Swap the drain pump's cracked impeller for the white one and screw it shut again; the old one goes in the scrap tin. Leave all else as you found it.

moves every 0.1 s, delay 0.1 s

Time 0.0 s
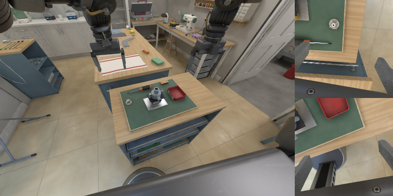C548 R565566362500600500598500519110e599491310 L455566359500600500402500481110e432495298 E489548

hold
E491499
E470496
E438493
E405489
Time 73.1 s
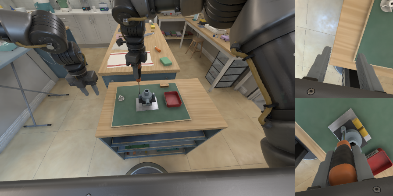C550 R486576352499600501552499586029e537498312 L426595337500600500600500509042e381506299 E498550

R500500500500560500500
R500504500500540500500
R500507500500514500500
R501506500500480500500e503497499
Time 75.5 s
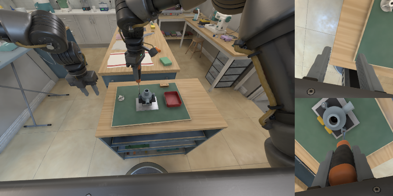C550 R486577351501600500492500400029e533492307 L426594337500600500600500509042e381506299 E498550

R500503500500439500500
R501503500499459500500e501500501
hold
hold
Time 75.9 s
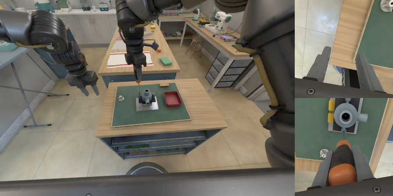C550 R486577352501600501547500412029e534492307 L426595337500600500600500509042e381506299 E498550

R500503500
hold
R500501500
R500497499500499500500
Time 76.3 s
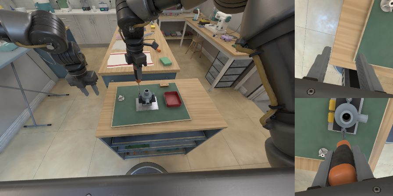C550 R486577352501600500547500412029e534492307 L426595337500600500600500509042e381506299 E498550

R500495499500512500500
R500495499500535500500
R500498499500555500500
R500500500500562500500
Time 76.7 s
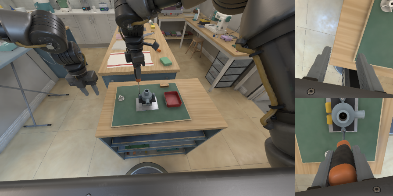C550 R486575351501600500510500400029e534493308 L426594337500600500600500509042e381506299 E498550

R500500500500564500500
R499500500500563500500
R499499499500564500500e500509507
R500500499500563500500e500503503
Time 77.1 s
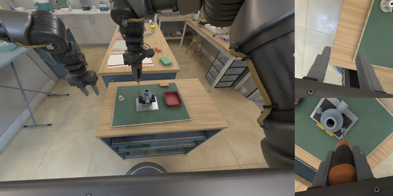C550 R486576351500600499431499428029e535498312 L426595337500600500600500509042e381506298 E498550

R500500500500564500500e501500500
R500500500500564500500e501501501
R500499501500564500500e501501502
R500500501500563500500e502500502
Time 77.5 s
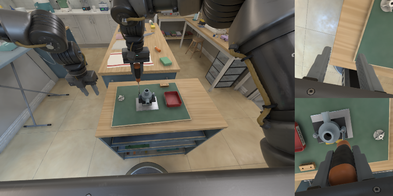C550 R486575351500600499400500506029e536498312 L426594337500600500600500509042e381506299 E498550

R500500500500564500500e502500501
R500500500500564500500e502499500
R500499500500564500500e502500500
R500499500500563500500e502499500
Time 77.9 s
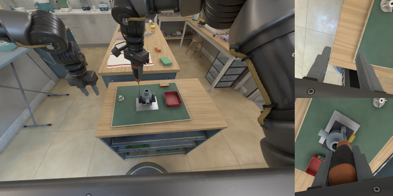C550 R486576352499600500440500580029e537498312 L426595337500600500600500509042e381506299 E498550

R501500500500564500500e502500500
R501499501500563500500e502500500
R501499500500564500500e501500500
R501500500500564500500e500499499
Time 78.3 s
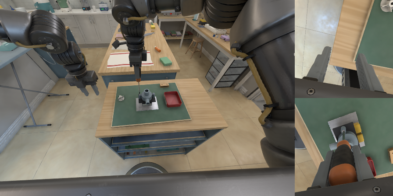C550 R486575352499600501521499598029e537498313 L426594337500600500600500509042e381506299 E498550

R501500500500564500500e500498499
R501500500500563500500e499500500
R500502499500551500500
R500506499500529500500
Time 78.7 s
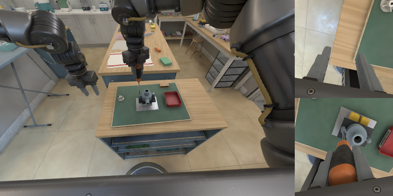C550 R486576352500600501586499551029e537499313 L426595337500600500600500509042e381506299 E498550

R500506500500496500500
R500504500500465500500
R500503500500445500500
R500503500500437500500
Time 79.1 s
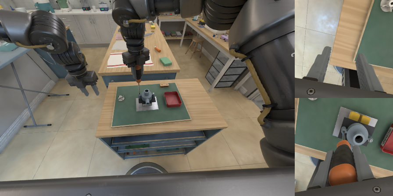C550 R486577352499600502566499575029e537498313 L426595337500600500600500509042e381506299 E498550

R500503500500435500500
R500503500500434500500
R500503500500435500500e494488489
R499503500500435499500
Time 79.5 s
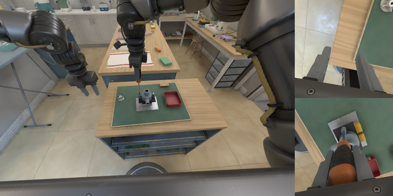C550 R486577352498600500487500599029e537494309 L426595337500600500600500509042e381506299 E498550

R499503500501434499500e494495493
R499503500501435500500
R500503500500435500500e498501500
R500503500500435500500e498502501
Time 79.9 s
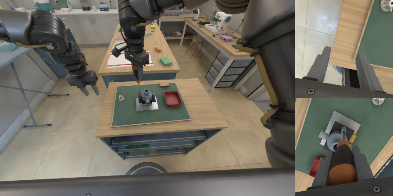C550 R486577352499600499416500554029e535492307 L426594337500600500600500509042e381506299 E498550

R500503500500435500500e499503502
R500503500500435500500e499502501
R500503500500435501500e499501501
R500503500500435501500e499501501
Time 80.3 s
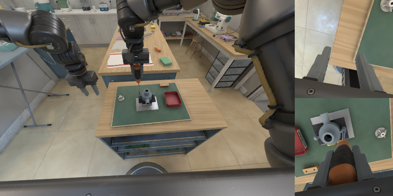C550 R486577352500600498404500471029e534492307 L426594337500600500600500509042e381506299 E498550

R500503500500435501500e499501501
R500503500500434500500e500502501
R500503500500434500500e500502501
R500503500500434500500e501501501
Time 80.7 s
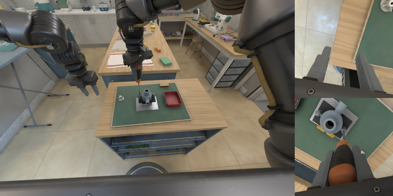C550 R486577351502600499461500408029e533492307 L426594337500600500600500509042e381506299 E498550

R500503500500435501500
R501503500499435501500e502499500
R501503500500448500500e503502503
R500503500500471500500
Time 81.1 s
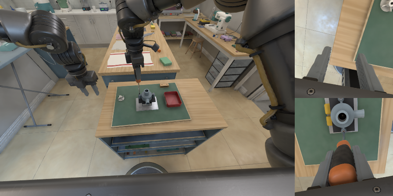C550 R486577351501600501540500408029e534492307 L426594337500600500600500509042e381506299 E498550

hold
hold
hold
R500499500
R500496500499503500500
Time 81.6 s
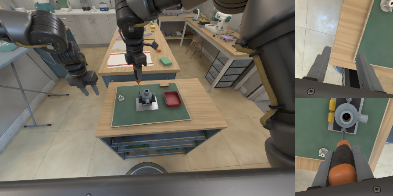C550 R486577351501600501547500412029e534492307 L426594337500600500600500509042e381506299 E498550

R500495500499523500500
R500496499500546500500
R500499499500560500500
R500500500500563500500
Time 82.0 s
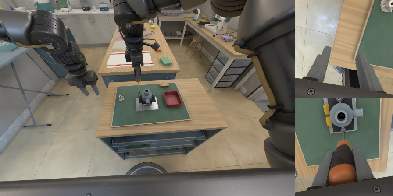C550 R486575351501600499499499400029e535494309 L426594337500600500600500509042e381506299 E498550

R500500500500564499500
R499500500500563499500e500509506
R499500499500563500500e501504503
R499499499500563500500e502500501
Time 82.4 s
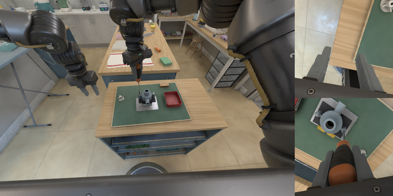C550 R486576351501600498423500436029e535498311 L426595337500600500600500509042e381506299 E498550

R500499500500564500500e502500501
R500500500500563500500e502501502
R500500501500563500500e503502502
R500500501500564500500e503501501
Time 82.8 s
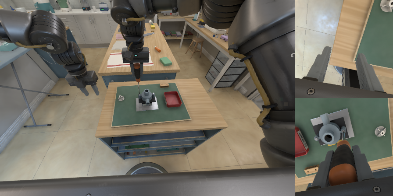C550 R486575351499600498401500517029e536498312 L426595337500600500600500509042e381506299 E498550

R500499501500564500500e503499500
R500500500500564500500e503500501
R500499500500564500500e503500502
R501500500500564500500e502500501
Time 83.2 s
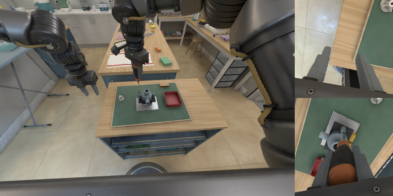C550 R486575352498600500449499586029e537498313 L426594337500600500600500509042e381506299 E498550

R501500500500564500500e501499500
R501500500500564500500e501499499
R500499500500564500500e500499499
R501499500500564500500e499499499
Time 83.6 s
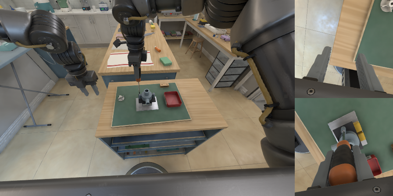C550 R486575352499600501532499595029e538498312 L426594337500600500600500509042e381506299 E498550

R501500500500564500500e499500500
R501501499500559500500
R500504499500540500500
R500507500500513500500
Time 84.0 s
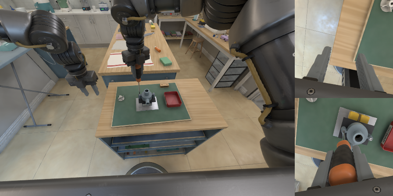C550 R486576352500600502588499547029e537500314 L426595337500600500600500509042e381506299 E498550

R500506500500480500500
R500503500500454500500
R500503500500439500500
R500503500500435500500
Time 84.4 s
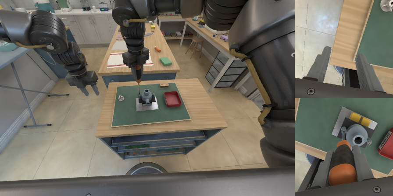C550 R486577352499600501558500581029e538498313 L426595337500600500600500509042e381506299 E498550

R500503500500434500500e497487490
R500503500500435500500
R499503500500435499500
R499503500500435499500
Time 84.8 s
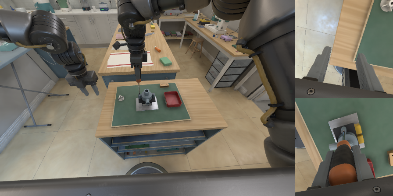C550 R486577352498600500475500597029e537494309 L426594337500600500600500509042e381506299 E498550

R500503500500435500500e495496495
R500503500500435500500e498499498
R500503500500435500500e498501500
R500503500500435500500e498502501
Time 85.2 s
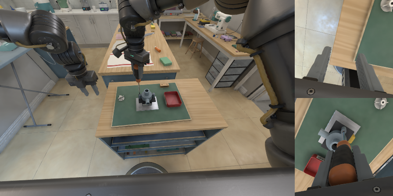C550 R486577352499600498410500544029e534492307 L426594337500600500600500509042e381506299 E498550

R500503500500435501500e499502501
R500503500500434501500e498501499
R500503500500435501500e498501500
R500503499501435500500e499501501
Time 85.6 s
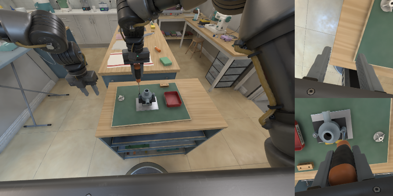C550 R486576352500600498408500460029e533492307 L426594337500600500600500509042e381506299 E498550

R500503499500435500500e500501501
R500503500500434501500e500500500
R500503500499435501500e501500500
R500503500500435501500e501500501
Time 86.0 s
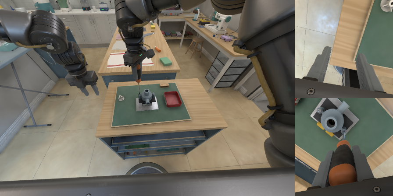C550 R486576351502600499471500404029e533492306 L426594337500600500600500509042e381506299 E498550

R500503500500435500500e502500501
R501503500500438500500e503500502
R501503500499458500500
R501503501499481500500
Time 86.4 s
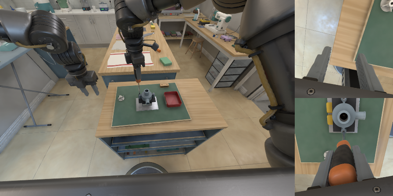C550 R486577352502600501544500410029e534492306 L426595337500600500600500509042e381506299 E498550

hold
hold
hold
R500499499
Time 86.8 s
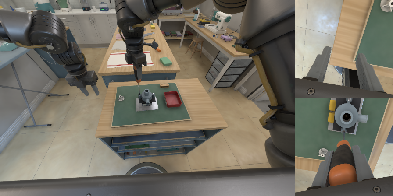C550 R486577352502600501548500412029e533492306 L426595337500600500600500509042e381506299 E498550

R500496500500503500500
R500495500500523500500
R500496499500546500500
R500499498500560500500
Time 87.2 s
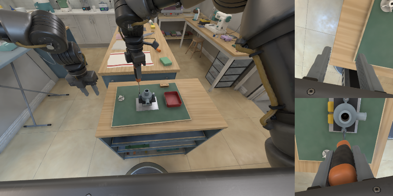C550 R486575351502600500521500402029e534493307 L426595337500600500600500509042e381506299 E498550

R500500499500564500500
R500500500500564500500
R500500500500563500500
R499500500500563500500e501506504
